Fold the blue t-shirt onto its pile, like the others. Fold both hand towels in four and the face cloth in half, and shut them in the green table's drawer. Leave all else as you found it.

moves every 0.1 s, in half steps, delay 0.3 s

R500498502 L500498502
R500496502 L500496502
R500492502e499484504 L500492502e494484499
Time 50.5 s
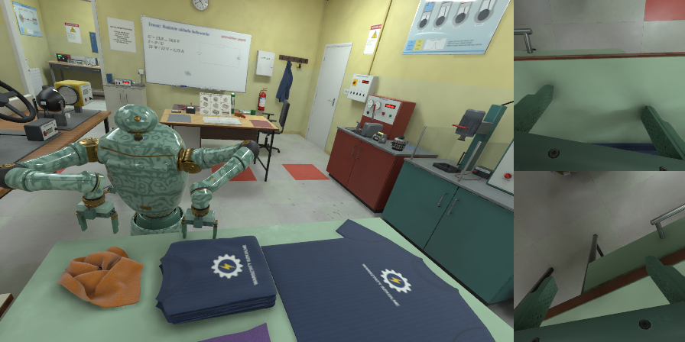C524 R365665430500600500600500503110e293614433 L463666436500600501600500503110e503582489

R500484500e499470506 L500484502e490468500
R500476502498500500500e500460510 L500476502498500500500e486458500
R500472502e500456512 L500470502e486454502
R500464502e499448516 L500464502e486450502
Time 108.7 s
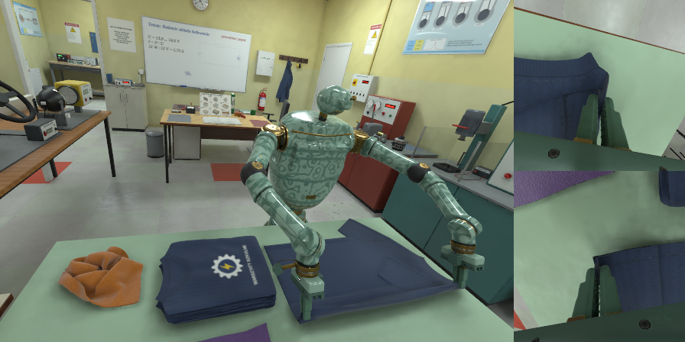C524 R557657356510593464474537589004e509583430 L709656400510593464525463411006e697583489

R501510494 L503508494496500499500
hold
hold
hold
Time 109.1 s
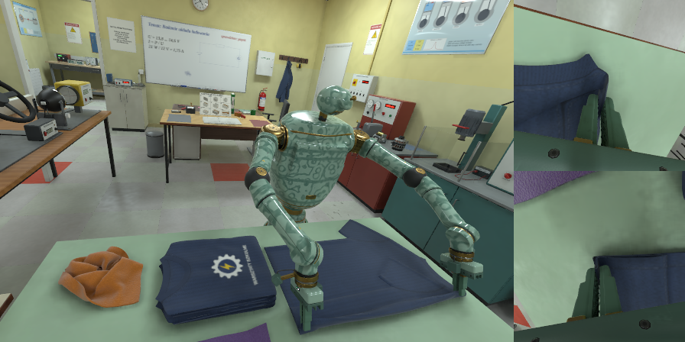C524 R558663353511592461475540588004e513587431 L710662397511592462525460412006e692588485

R498498500498500500526 L500500502500500500523
hold
R500498502500500500500
L500498500
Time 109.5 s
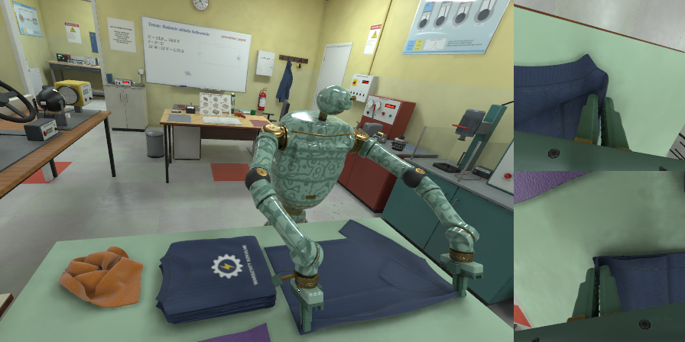C524 R558663353511591461475540588004e514588431 L710662396511591461525459412012e692588486

hold
hold
hold
hold
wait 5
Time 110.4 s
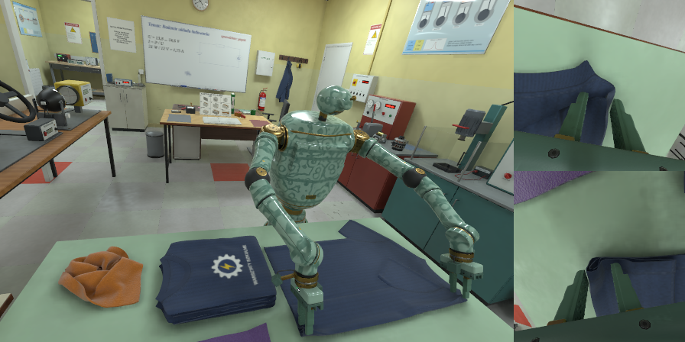C524 R558663353511591461475541588030e514588431 L710662396511591461525459412029e692588485

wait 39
R501490492496500499500 L501488494496500497500
R504478487494500499500 L504478487494500497500
R504464487492500499500 L504464487494500499500
R503454492494500497500 L502456490494500499500
R500448498496500497500 L500448498
R497450504498500500500 L499448504498500500500
R497456508 L499456508
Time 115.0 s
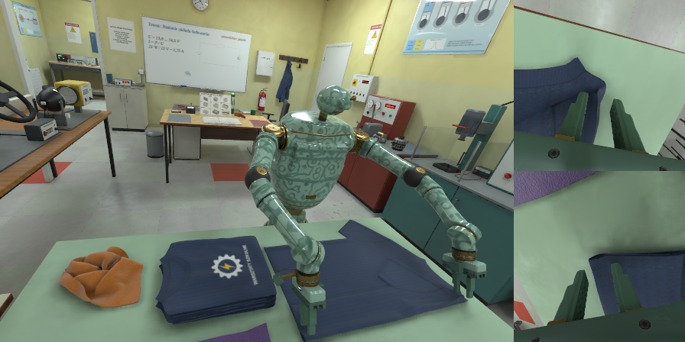C524 R559659351512590458475544586030e513586430 L711658394512590458524457413029e693587485

R496468510 L496468510
R499482506 L497482508
hold
hold
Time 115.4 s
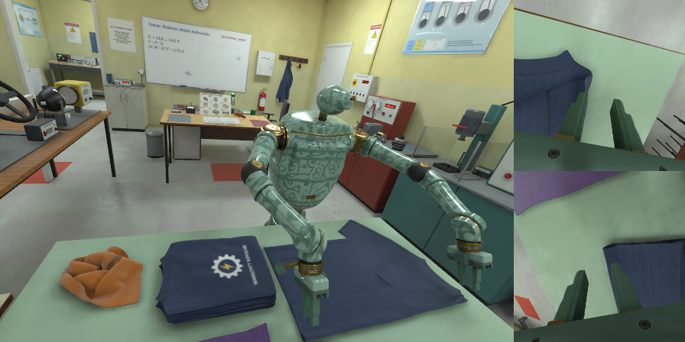C524 R559649351513589456476546586030e509581430 L711648394512589456524455414029e697581488

hold
hold
hold
R495484515504500501500 L494486513502500500500
R490468533506500501503 L489470529506500501504
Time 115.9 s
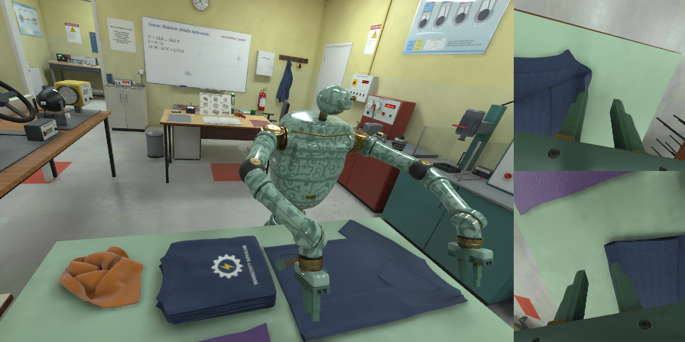C524 R558647352513589456476546586030e508580430 L711646395512589457524455414029e699579489

R483450552510500504500 L482450548510500502500
R479440565513500504500 L473440562513500504500
R479436574515500505500 L470438568515500505500
R479440576517500505504 L470444570517500505504
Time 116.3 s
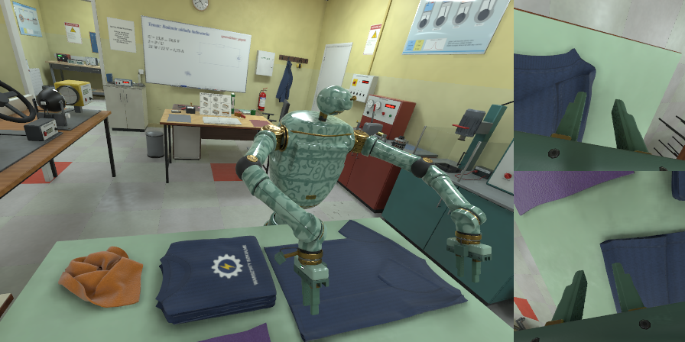C524 R557643356512590459475543587033e505577431 L709642399512590459524457413033e701577492

R477448573517500505500e463458516 L468450570517500505500
R477458573517500505500e464462518 L465458571517500505500
R479470576517500505500 L463470573517500505500
R479480576517500505503 L461480572515500505503
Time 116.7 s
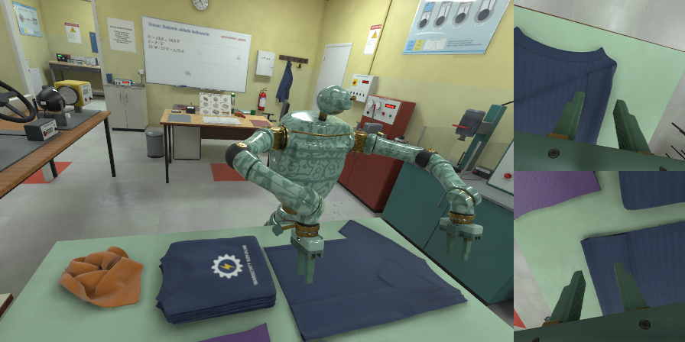C524 R553630371509594468474533591037e495568434 L703630413509594469526467409037e707568500

R477492575515500505500 L461492572515500505500e513484531
R477498575514500502500 L459498572513500504500e513484533
R479500574512500502500 L457498574511500504500
R479498576511500504500 L457498576511500504500
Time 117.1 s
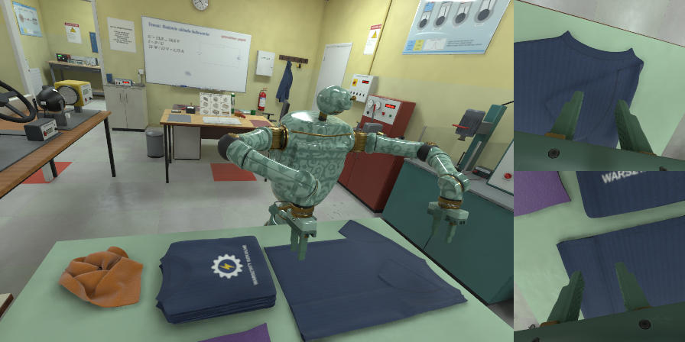C524 R548624386506598479473522594040e487562438 L695624428507597479526478406040e711562508

R479500576511500504500 L455500575511500504500
R479500576511500504503 L453502575511500504503
R477500575511500504500 L450500577511500504500
R477500575512500502500 L448500576511500504500
